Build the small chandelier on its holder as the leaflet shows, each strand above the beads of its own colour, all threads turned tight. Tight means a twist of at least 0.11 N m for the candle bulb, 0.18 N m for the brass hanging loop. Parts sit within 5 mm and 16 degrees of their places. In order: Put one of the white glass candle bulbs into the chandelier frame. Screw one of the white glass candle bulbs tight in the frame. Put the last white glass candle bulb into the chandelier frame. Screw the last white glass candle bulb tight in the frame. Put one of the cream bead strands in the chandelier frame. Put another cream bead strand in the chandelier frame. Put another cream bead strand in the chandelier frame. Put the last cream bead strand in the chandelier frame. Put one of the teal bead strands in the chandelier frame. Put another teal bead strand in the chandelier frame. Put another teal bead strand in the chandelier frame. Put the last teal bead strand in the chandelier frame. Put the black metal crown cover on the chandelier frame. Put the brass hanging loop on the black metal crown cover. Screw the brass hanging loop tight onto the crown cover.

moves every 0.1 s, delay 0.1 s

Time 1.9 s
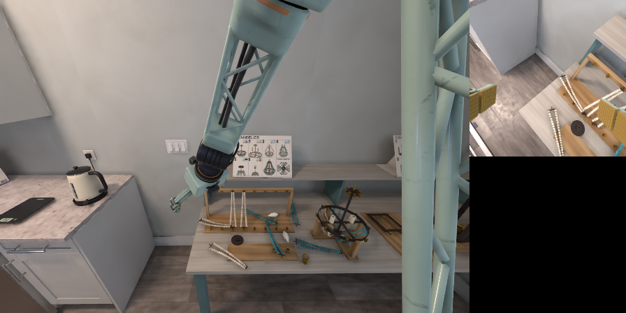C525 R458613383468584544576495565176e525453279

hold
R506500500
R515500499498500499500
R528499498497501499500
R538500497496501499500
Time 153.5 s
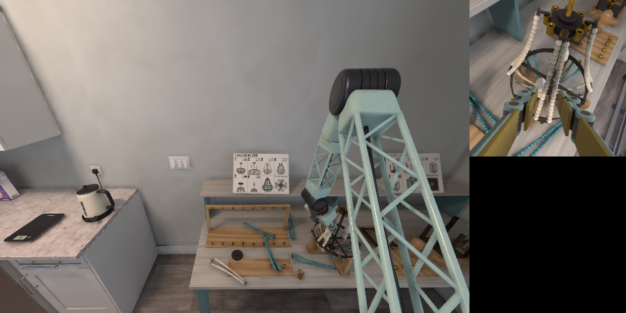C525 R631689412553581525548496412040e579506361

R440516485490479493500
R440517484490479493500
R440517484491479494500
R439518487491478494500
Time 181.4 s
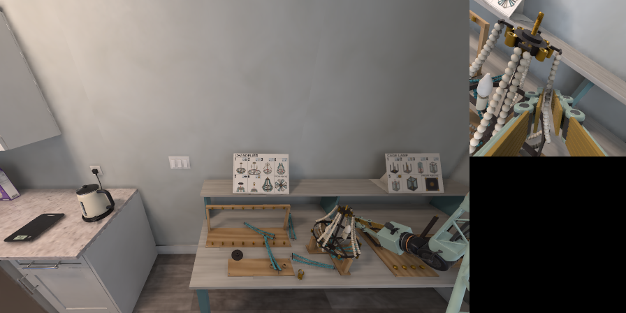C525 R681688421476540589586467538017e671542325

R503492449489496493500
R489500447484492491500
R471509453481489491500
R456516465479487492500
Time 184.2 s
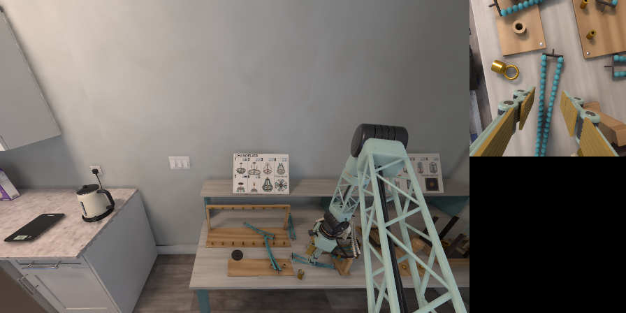C525 R614744403482598508532499595051e617546373

R497516501
R498512502
R500506500
hold
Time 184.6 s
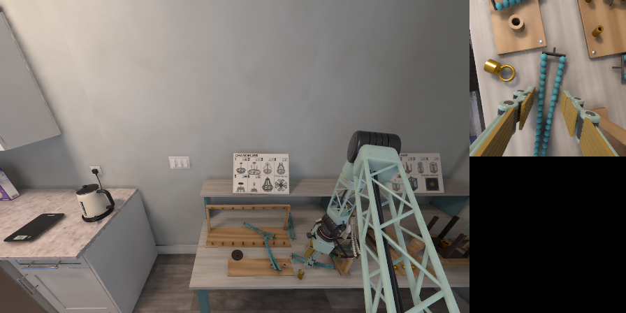C525 R613751404481598506531500595051e617552375

hold
hold
hold
R500500500500500500460
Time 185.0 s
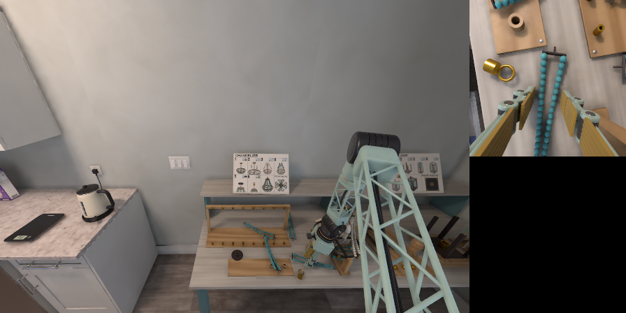C525 R613751404481598507531500595051e618553376

R499500500500500500460
R500500500500500500460
R500500500500500500460
R500500500500500500464
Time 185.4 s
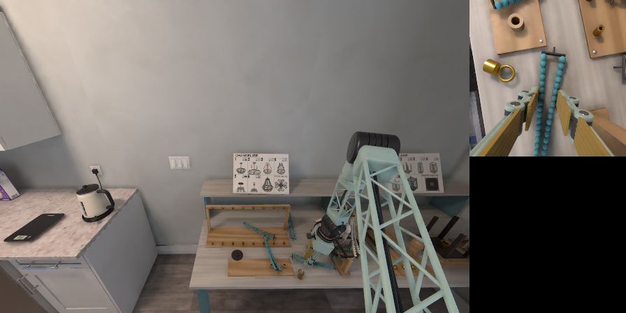C525 R613751404481598507531500595036e617553376

hold
hold
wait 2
R500499498
R500496494
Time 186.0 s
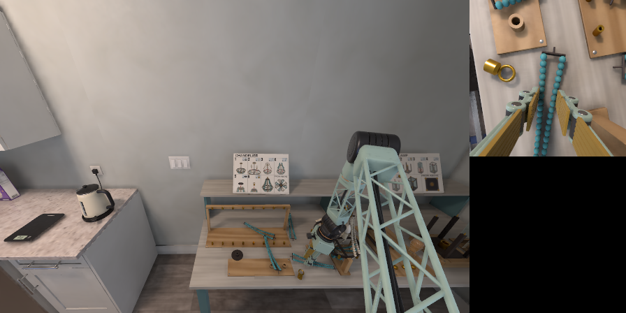C525 R613751404481598507531500595033e617552376

R500491490
R499491485
R500490487
R500491491
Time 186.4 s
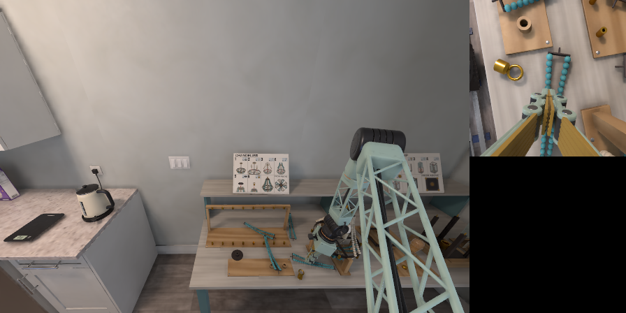C525 R613747399482598507532499595000e618549373

hold
hold
hold
R500500500500500500540
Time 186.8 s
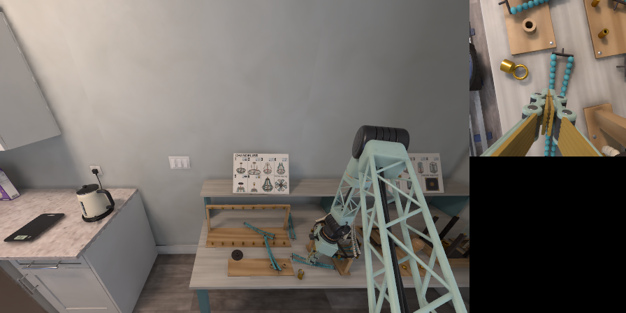C525 R613745398481598507531499595000e618546372

R500500500500500500540
R500500500500500500540
R500500500500500500540
R500500500500500500540
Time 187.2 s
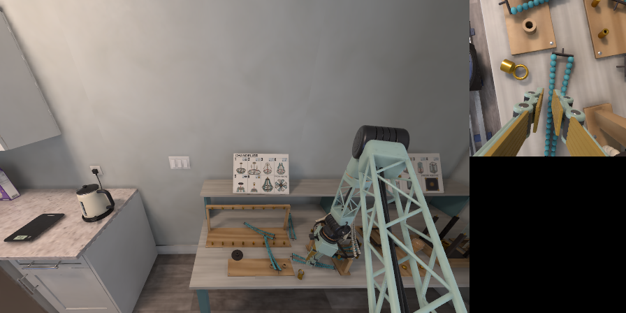C525 R613745398481598507531499595025e618546372

R500500500500500500538
hold
hold
hold
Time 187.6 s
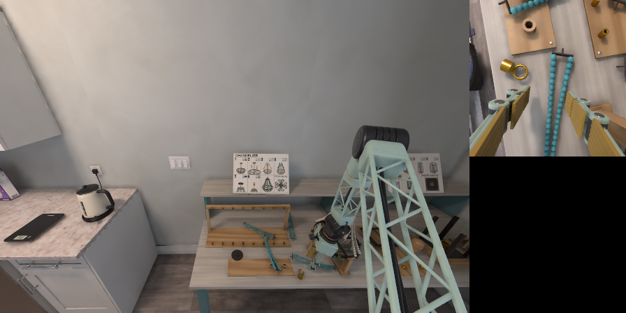C525 R613745398481598507531499595070e618546372

hold
R501500500500500496500
R503500500500500492500
R504499499499499487500
R505499498498499484500
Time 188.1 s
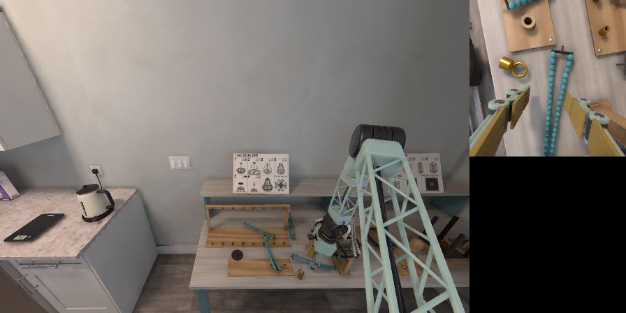C525 R614745398488599507531497595070e616546373

R506497499499499479500
R505494501499499476484
R502490504499498474500
R500488506498499475500
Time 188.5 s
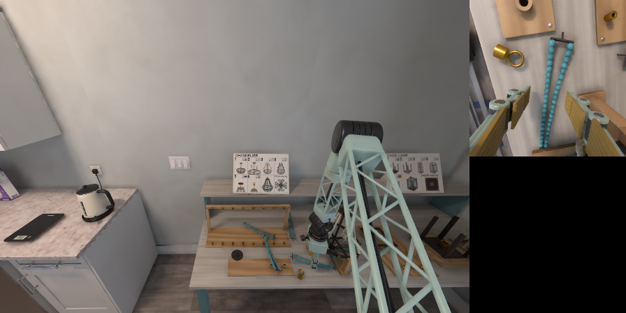C525 R617743399514599506528490596064e602543378

R497488505496500480500
R494489501494502487500
R491491497493503494500
R488494496493503500500
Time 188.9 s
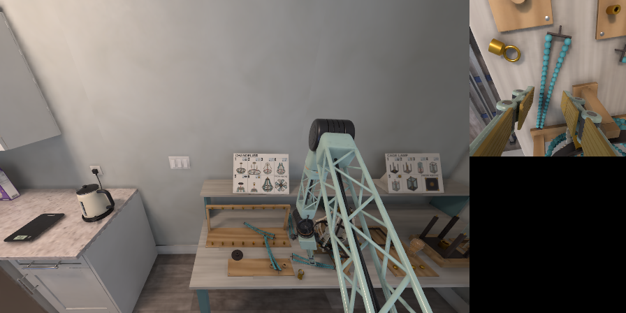C525 R615739401535594501526489596054e583543384

R486495499494503504500
R485495503495502507500
R484496507497502508500
R485497511499502509500
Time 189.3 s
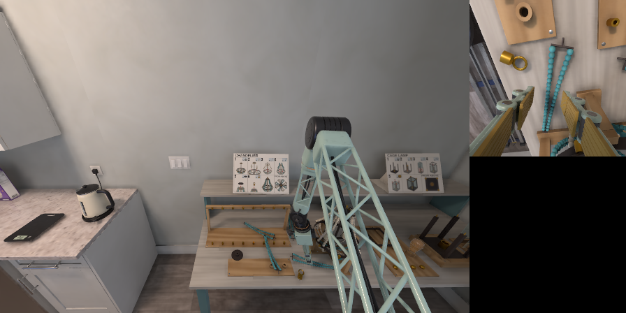C525 R609736401530595493530498595054e579540383

R487500514501501509500
R491505514502501508500
R497512508
R501516502501500503500
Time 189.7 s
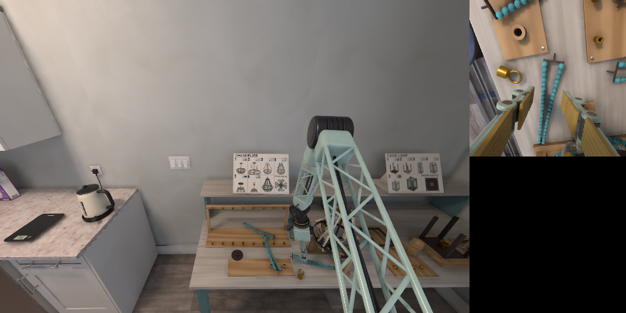C525 R604737406520598493532500595054e581540383

R502512499
hold
hold
hold
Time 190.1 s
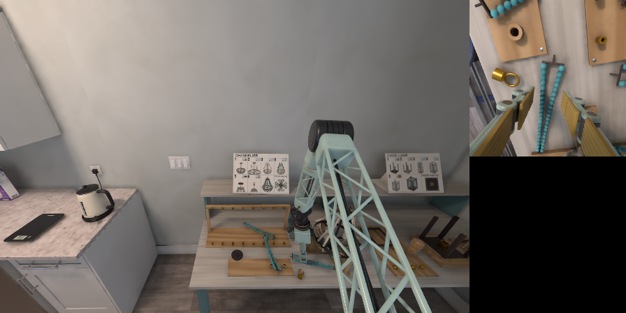C525 R605741406519598493531501595054e583544384

hold
R502507501
R503513500
R504519500500501501500
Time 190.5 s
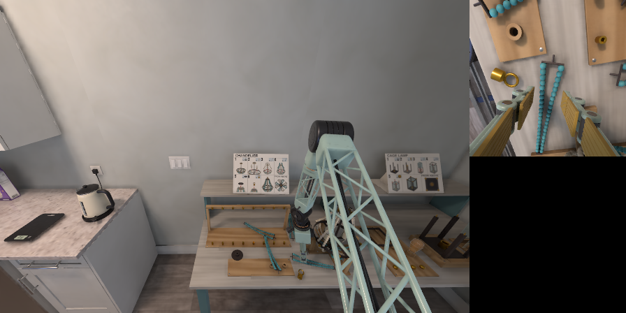C525 R605743406519598493532500595054e583544384

R504518499
R504516499
R502512500
R501506500
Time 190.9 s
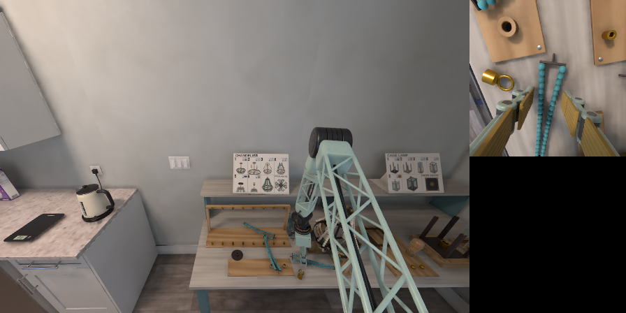C525 R607750405518598493532501595054e586551386

hold
hold
hold
hold
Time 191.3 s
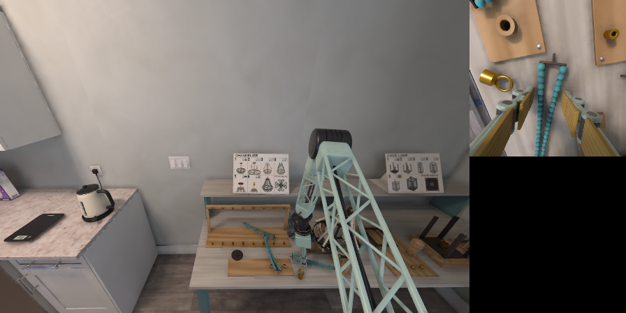C525 R607751405518598493532501595054e586552387

R500500500500500500460
R500500500500500500460
R500500500500500500460
R500500500500500500460
R500500500500500500460
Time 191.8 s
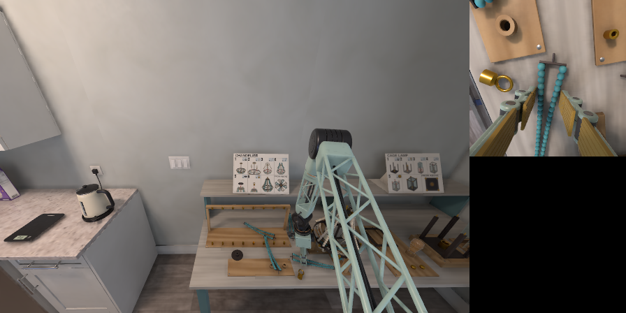C525 R607751405518598493532501595042e586552387

R500500500500500500490
R500500500500500500490
R500500500501500500490
R500499500
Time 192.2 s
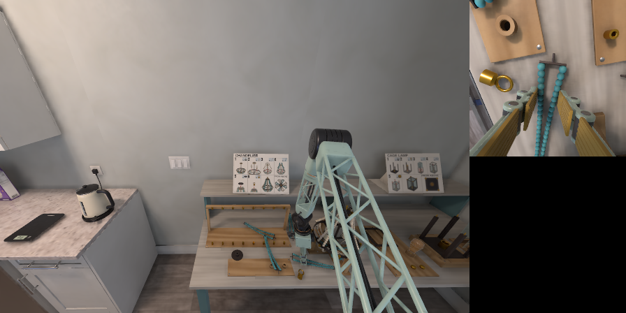C525 R607751405518598493532501595040e586552387

R500497497500500500500
R500494494
R500490490
R500487487
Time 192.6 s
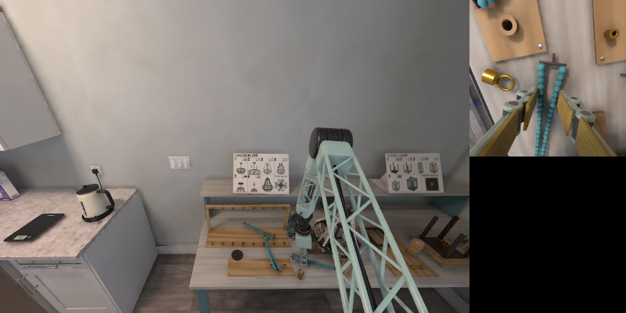C525 R607750404518598494532500595040e586551386

R500486486
R500488486
R500493491
hold
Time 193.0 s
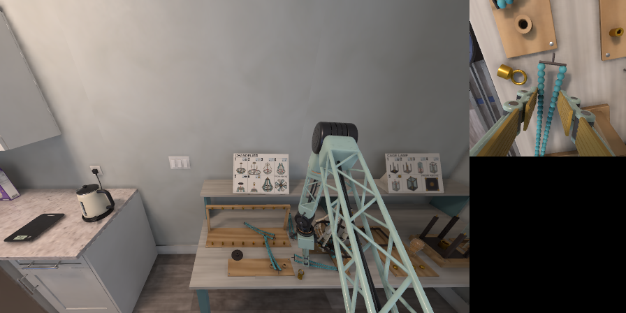C525 R607744399518598495532499595040e587545384

hold
hold
R500494495
R501488490
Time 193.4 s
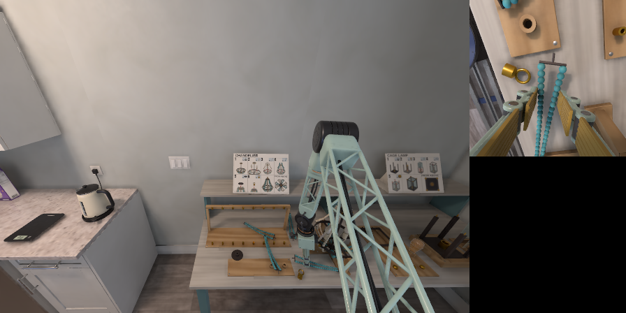C525 R607744398518598494532500595040e587544383

R502479489499500498500
R504472491497500496500
R504463495496500494500
R503457496496500495500
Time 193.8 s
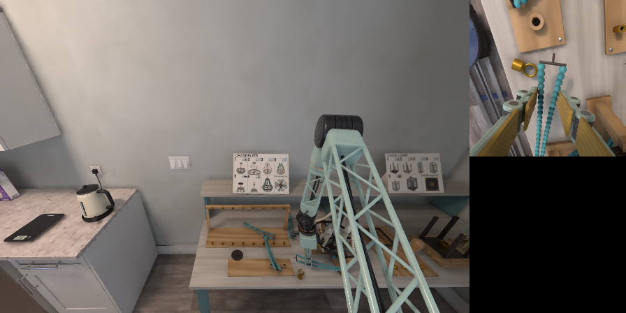C525 R608736395520598494532500595040e586537380

R500456499497500498500
R498459501498501502500
R497464501501501504500
R496470502503500506500
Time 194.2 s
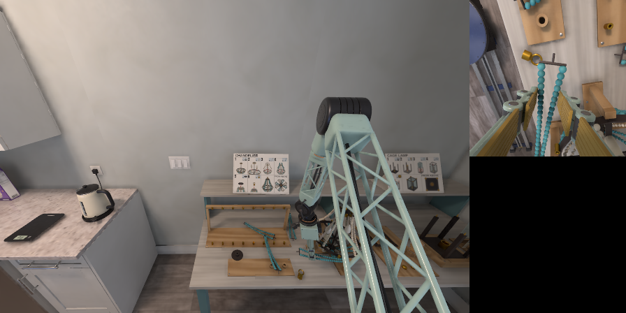C525 R608718394523597491532501595040e582522373

R497482501
hold
hold
hold
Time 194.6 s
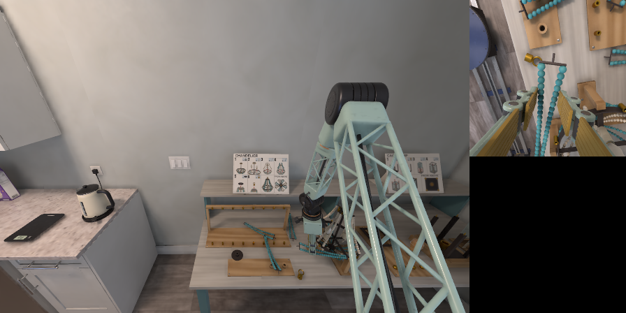C525 R607710395518598494532500595040e583514367

hold
R500501500
R500507500e500506500
R500514500e500514499
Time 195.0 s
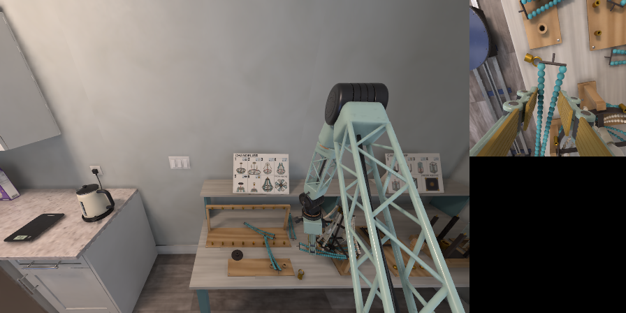C525 R607710395518598493532500595040e583514367

R500522500e500522500
R500526500e500525502
R500526500e500525502
R500525500e500524501
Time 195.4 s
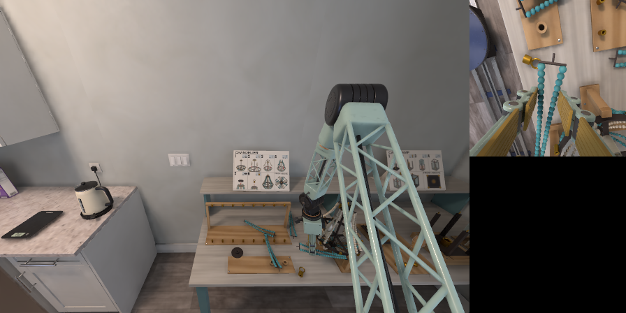C525 R607711395518598493532501595040e583515368

R500522500501500500500e500522500
R500521500e500521500
R500520500e500520500
R500520500e500521500
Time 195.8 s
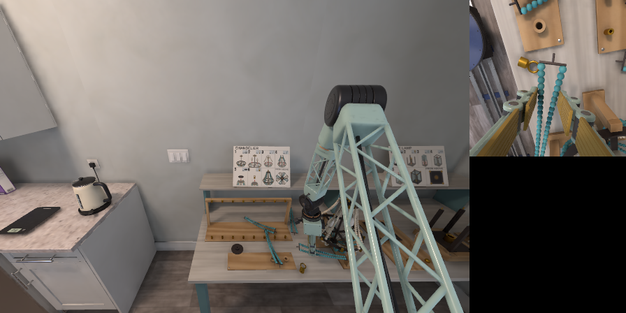C525 R607712395518598494532500595040e583515368

R500521500e500521500
R500521500e500521500
R500518500e499519499
R500512500e498514496
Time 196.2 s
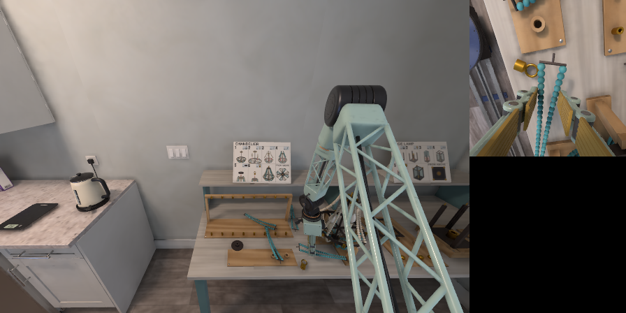C525 R607712395518598494532500595040e584516368

R500505500
hold
hold
hold
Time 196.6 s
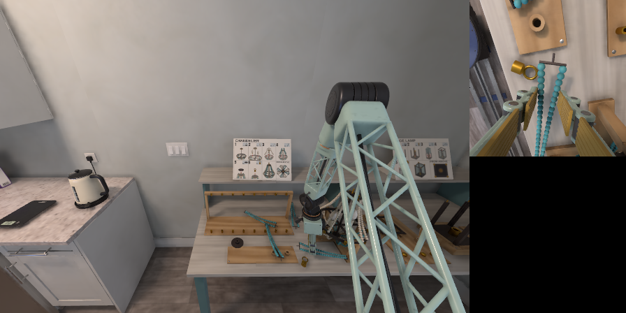C525 R607710395518598494532500595040e583514367

R500501500
R502499499
R508494494499498498500
R515488489498496496500
